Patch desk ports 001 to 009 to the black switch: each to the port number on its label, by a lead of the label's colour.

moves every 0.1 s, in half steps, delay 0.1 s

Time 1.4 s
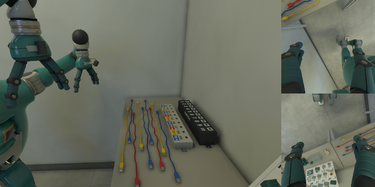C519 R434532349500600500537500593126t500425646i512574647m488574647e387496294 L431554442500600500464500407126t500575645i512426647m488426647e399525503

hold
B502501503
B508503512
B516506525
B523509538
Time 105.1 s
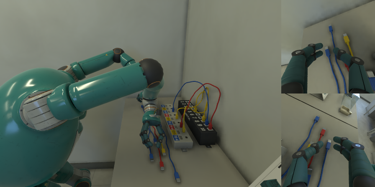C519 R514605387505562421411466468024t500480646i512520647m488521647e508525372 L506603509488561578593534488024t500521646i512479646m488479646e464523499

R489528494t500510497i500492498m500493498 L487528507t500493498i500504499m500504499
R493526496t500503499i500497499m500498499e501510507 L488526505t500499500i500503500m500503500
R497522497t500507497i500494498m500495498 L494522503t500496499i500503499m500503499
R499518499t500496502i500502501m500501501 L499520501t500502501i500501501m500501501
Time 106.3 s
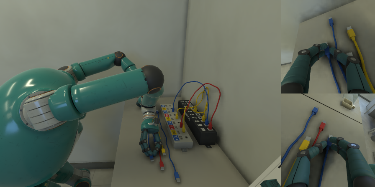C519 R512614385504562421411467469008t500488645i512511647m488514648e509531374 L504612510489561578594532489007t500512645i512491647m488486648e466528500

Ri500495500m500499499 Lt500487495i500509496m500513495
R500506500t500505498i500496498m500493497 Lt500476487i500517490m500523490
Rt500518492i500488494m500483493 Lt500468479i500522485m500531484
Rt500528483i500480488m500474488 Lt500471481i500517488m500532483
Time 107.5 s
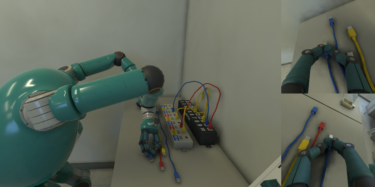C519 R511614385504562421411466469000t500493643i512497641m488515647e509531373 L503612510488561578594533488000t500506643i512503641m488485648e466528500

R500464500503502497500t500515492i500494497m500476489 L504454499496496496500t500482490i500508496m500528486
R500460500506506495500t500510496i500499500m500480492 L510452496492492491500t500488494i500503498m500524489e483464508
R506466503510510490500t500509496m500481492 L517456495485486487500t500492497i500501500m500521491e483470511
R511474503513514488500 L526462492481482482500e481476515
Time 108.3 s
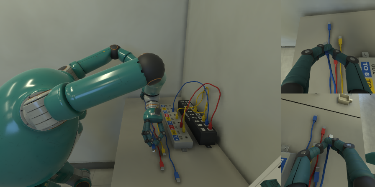C519 R515602387502574433403485480000t500492644i512498643m488515647e508520364 L511595508490578561599511502000t500508644i512501643m488485648e459518505

R517486503522520482500 L533470494477480478500
R517486503520518481500 L531470493477480478500
R518486505520518481500 L531468493477478478500
R518486505522520482500 L531466493477478478500
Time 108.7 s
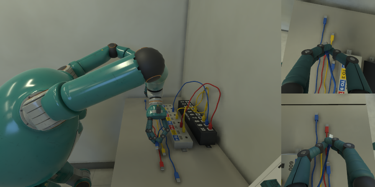C519 R520599388505585447400502495000t500492644i512498643m488515647e506515354 L519588506497590543598494519000t500508644i512501643m488485648e455516509

R518486505522520482500 L531466490477480478500
R517486503522520482500 L533464488478480477500
R517486503522520482500 L533460486477478475500
R517486506522520482500e488486467 L532456481477478478500
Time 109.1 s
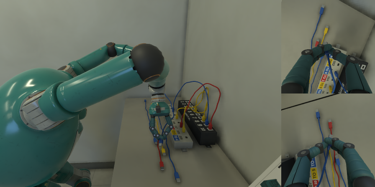C519 R523597390508591459401513509000t500492644i512498643m488515647e505513347 L525582503506595530593484534000t500508644i512501643m488485648e453515511

R518486508523520481500e487484471 L533452477477480478500
R518484508520520481500e488488470 L533450474475480476500
R517484509520520481500e490492471 L533450474477480478500
R518484513522520482500 L533450477477480478500
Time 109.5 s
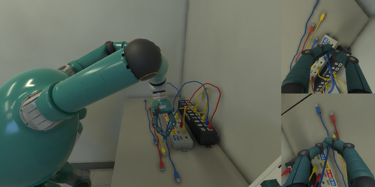C519 R527593392516595472407524527000t500492644i512498643m488515647e503511340 L533571498520597514582476551000t500508644i512501643m488485648e450513513

R518482513522518482500 L533452474477480478500
R518482513522518482500 L533450474477478475500
R518482513522520482500 L533450474477478475500
R518482513522520482500 L533452474477480478500
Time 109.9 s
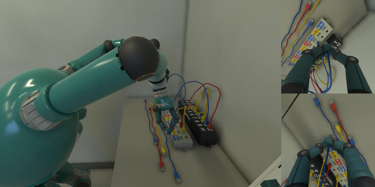C519 R532589395527595487417530547000t500492644i512498643m488515647e500509334 L541559491537593501566473570000t500508644i512501643m488485648e448511513

R518482513523520481500 L535462476477482478500
R516482515522520480500 L538478476478482479500
R518482513520520481500 L545510478481482482500
R519484515522520482500e492494491 L555540479482486484500e522522491
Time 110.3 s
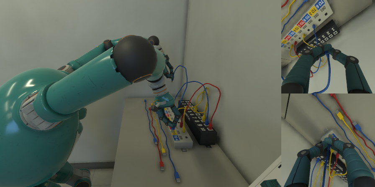C519 R536585399539592498430531564000t500492644i512498643m488515647e499509330 L550554486551586493552476582000t500508644i512501643m488485648e449512513

R519486515522520482500 L562566481484488485500
R519490512522520482500 L562578478488488487500t500488494i500503498m500522490
R524502511522520482500 L559578470490490490500t500484492i500506496m500524488
R528518509520518481500 L554570458492494491500t500481490i500508495m500527486
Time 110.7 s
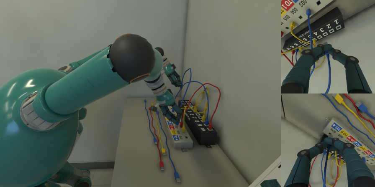C519 R540583402549587505443528577000t500492644i512498643m488515647e498508329 L562568482559580490543479588000t500508644i512501643m488485648e455518510

R532532508519516482500 L550562451t500476485i500511494m500527487
R532542505517516486500 L544556448t500479488i500508496m500524489
R531544504513512491500 L538548456t500484492i500503499m500520492
R527538502507506493500 L534542471t500488494i500501500m500518493
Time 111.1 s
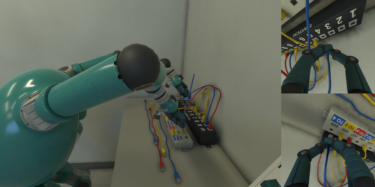C519 R547590403559580510456523587000t500492644i512498643m488515647e501513329 L573581472561578489541481589000t500507644i512503642m488485648e465527501

R520524504 L525530485
R513514502 L516518493t500487494
R506506500 L507508499
Rt500509496m500480491
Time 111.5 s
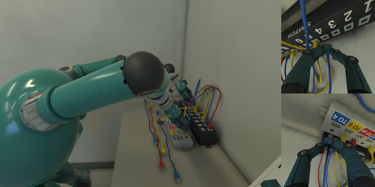C519 R551595404561578510457522588000t500492644i512498643m488515647e503517331 L577587469562578489541480589000t500508644i512502643m488485648e469534494

hold
hold
hold
hold
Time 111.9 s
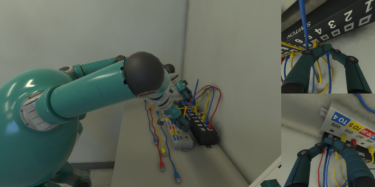C519 R551595404561578510457522588000t500491644i512498643m488514647e503517331 L578587469562578489541480589000t500508644i512502643m488485648e469534494

hold
R500506500e500494506 L501506499501498501500
R500514500501498499500e501500501 L501512499501498504500
R501518501501496499500 L500518500
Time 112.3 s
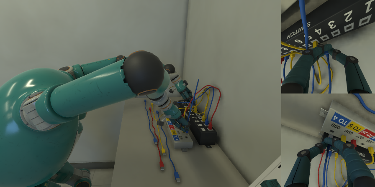C519 R551596404561578511457522588000t500491644i512498643m488514647e503517331 L578588469561578490541480589000t500508644i512502643m488485648e470534494

R500522500501494499500 L500520503501500504500
R500518500 L501518501
R501514499 L501514499
R501512499 L500512500
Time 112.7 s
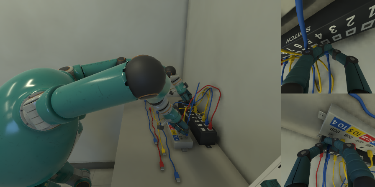C519 R551600404562578513455521587000t500491644i512498643m488514647e504519331 L578591469559580490541481589000t500508644i512502643m488485648e471537492

R500510500 L499512501
R500510500 L499512501t500485493i500504498m500520492
R500510500t500514493i500496497m500479490 L500512500t500482490i500506496m500523490
Rt500517492i500493496m500476489 Lt500479488i500509495m500525489
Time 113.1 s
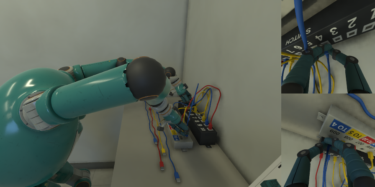C519 R551601404562577513455521587000t500491644i512498643m488514647e504520331 L578592469560580490541481589000t500507644i512502643m488485648e471537492

Rt500520489i500491495m500474487 Lt500476485i500511493m500528486
Rt500523487i500489494m500472485 Lt500474483i500513492m500531485
Rt500526485i500488492m500469483 Lt500471480i500515491m500533483
R503506500t500527484i500487492m500468482 L501508501
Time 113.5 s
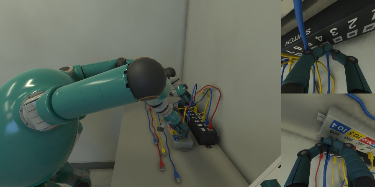C519 R551602404562577513455521587000t500492644i512496641m488514647e505520331 L578593469560580490541481589000t500506643i512504641m488485648e471537492

R503510500 L501510501t500472481i500513492
R501516499m500467482 L501514501
R501520499 L501520501
R501526499 L501526501
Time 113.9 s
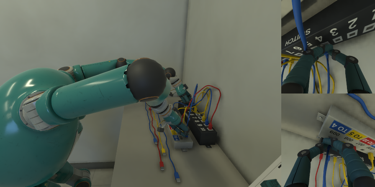C519 R551602404562577514455521587000t500492644i512495641m488514647e505521331 L578593469560579490541480589000t500506643i512504641m488484648e471538492

R503530500 L501530501
R504532499 L503534503
Rt500529480m500470485 L503536503
L504538502
